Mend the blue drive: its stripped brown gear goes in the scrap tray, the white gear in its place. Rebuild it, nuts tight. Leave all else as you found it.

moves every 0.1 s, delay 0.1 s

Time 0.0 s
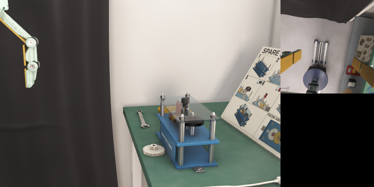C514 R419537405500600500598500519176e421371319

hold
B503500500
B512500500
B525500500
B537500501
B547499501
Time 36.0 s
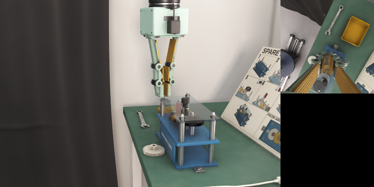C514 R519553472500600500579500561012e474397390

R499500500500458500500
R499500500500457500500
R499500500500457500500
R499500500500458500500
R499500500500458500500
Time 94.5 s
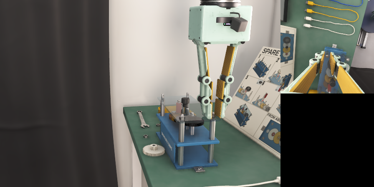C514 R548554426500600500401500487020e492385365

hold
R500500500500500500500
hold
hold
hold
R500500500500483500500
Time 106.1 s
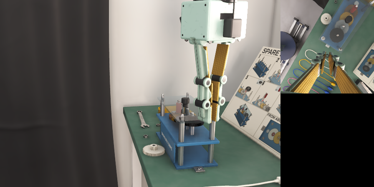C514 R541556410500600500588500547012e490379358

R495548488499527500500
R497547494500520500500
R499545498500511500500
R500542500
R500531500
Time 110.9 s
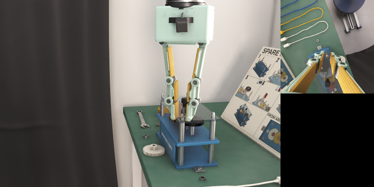C514 R528554423500600500406500534019e481378364

R500501500
hold
hold
R500501500500483500500
R500501500500466500500
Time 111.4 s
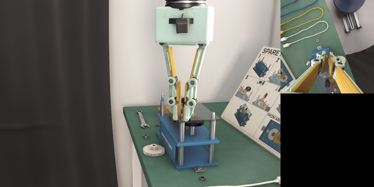C514 R528554423500600500405500533012e481378364

R500501500500458500500
R500501500500458500500
R500501500500457500500
R500501500500457500500
R500501500500458500500
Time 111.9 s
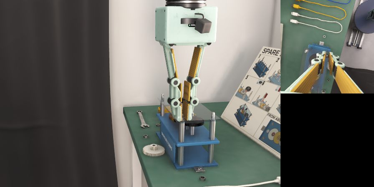C514 R528554422500600500409500459012e481378364

R500501500500458500500
R500501500499457500500
R500501500499457500500
R500501500500458500500
R500501500500457500500
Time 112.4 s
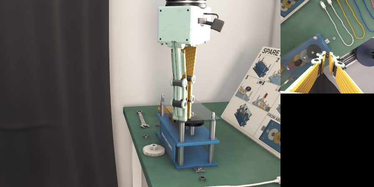C514 R528554423500600500462500408012e481378364

R500501500500457500500
R500501500500458500500
R500501500500458500500
R500501500500458500500
R500501500499458499500
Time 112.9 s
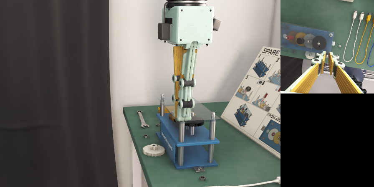C514 R528554423500600500536501407012e482378364

R500501500500458500500
R500501500500457500500
R500501500500458500500
R500501500500458499500
R500501500500458499500
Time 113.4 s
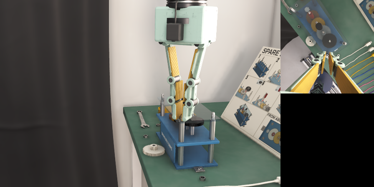C514 R528554423500600500590500457012e481378364

R500501500500457500500
R500501500499458500500
R500501500499458500500
R500501500500458500500
R500501500500458500500
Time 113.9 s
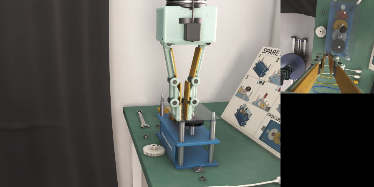C514 R528554423500600500595500532012e481378365

R500501500500458500500
R500501500500458499500
R500501500500458500500
R500501500500458500500
R500501500500458500500
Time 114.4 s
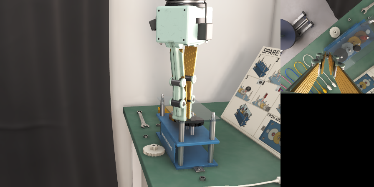C514 R528554423500600500547500589012e481378364

R500501500500458500500
R500501500500458500500
R500501500500458500500
R500501500500458500500
R500501500500458500500
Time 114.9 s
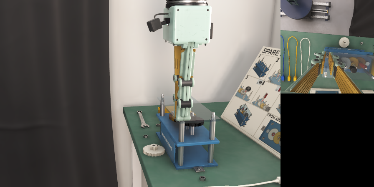C514 R528554423500600500473500596012e481378364

R500501500500463500510
R500501500500478500508
hold
hold
R500500500500506500500
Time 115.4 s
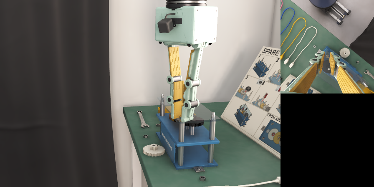C514 R528554423500600500435500576020e481378364

R500500500500521500500
R500500500500535500500
R500500500500542500500
R500500500500543500500
R500500500500544500500
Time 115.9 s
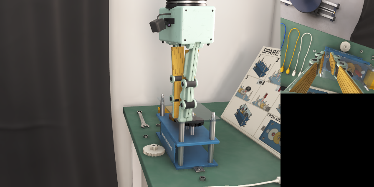C514 R528554423500600500480500598020e481378364

R500500500500543500500
R500500500500543500500
R500500500500543500500
R500500500500543500500
R500500500500543500500
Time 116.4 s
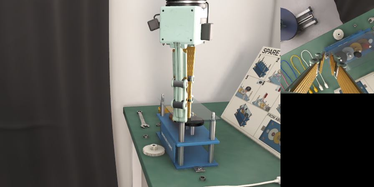C514 R528554422500600500555500584020e481378364

R500500500500543500500
R500500500500543500500
R500500500500543500500
R500500500500543500500
R500500500500543500500
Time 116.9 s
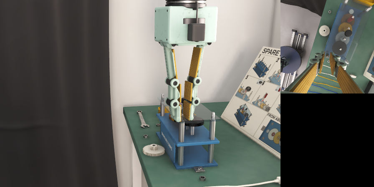C514 R528554422500600500598500521020e481378364

R500500500500543500500
R500500500500543500500
R500500501500543500500
R500500500500543500500
R500500500500543500500
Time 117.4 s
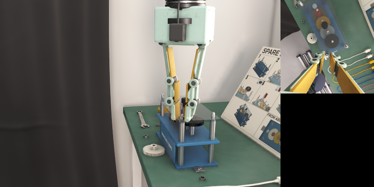C514 R528554423500600500584500446020e481378364

R500500500500543500500
R500500500500542500500
R500500500500543500500
R500500500500543500500
R500500500500543500500
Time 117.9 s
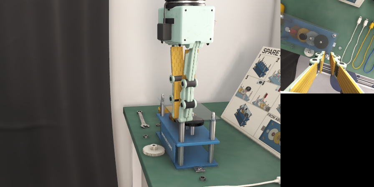C514 R528554423501600500522500402020e481378365

R500500500500543500500
R500500500501543500500
R500500500501543500500
R500500500500543500500
R500500500500543500500
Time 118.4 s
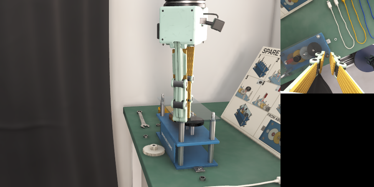C514 R528554422500600500447500415020e481378364

R500500500500542500500
R500500500500543500500
R500501500500543500480
R500501500500532500500
R500500499500515500500
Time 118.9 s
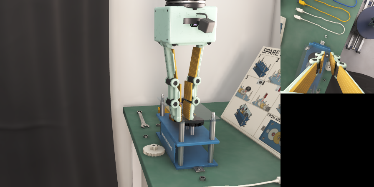C514 R528554423500600500403500476020e481378365

hold
hold
hold
hold
hold
R500500500500483500500
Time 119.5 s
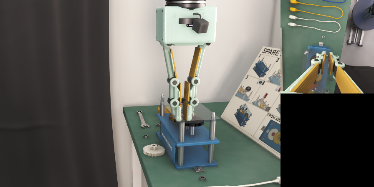C514 R528554423500600500402500482012e481378364

R500500500500466500500
R500500500500457500500
R500500500500457500500
R500500500500457500500
R500500500500457500500
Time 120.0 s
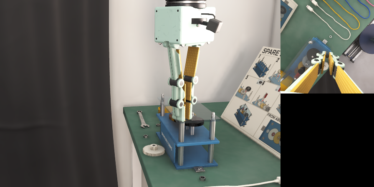C514 R528554422500600500437500423012e481378364

R500500500499457500500
R500500500500457500500
R500500500500457500500
R500500500500457500500
R500500500499457500500
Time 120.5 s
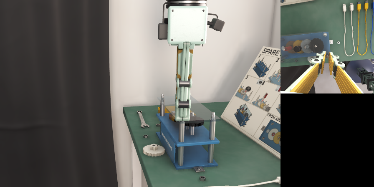C514 R528554423500600500510500400012e482378364

R500500500500457500500
R500500500500457500500
R500500500500458500500
R500500500500457499500
R500500500500457500500
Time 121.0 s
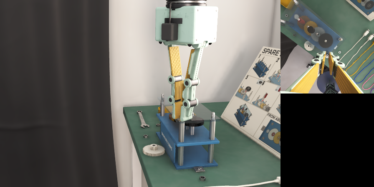C514 R528554423500600500577500436012e481378364

R500500500500457500500
R500500500500458500500
R500500500500457500500
R500500500500457500500
R500500500500457500500
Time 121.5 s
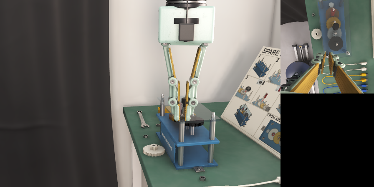C514 R528554423500600500600500508012e481378364

R500500500500457500500
R500500500500457500500
R500500500500457499500
R500500500500457499500
R500500500500457500500
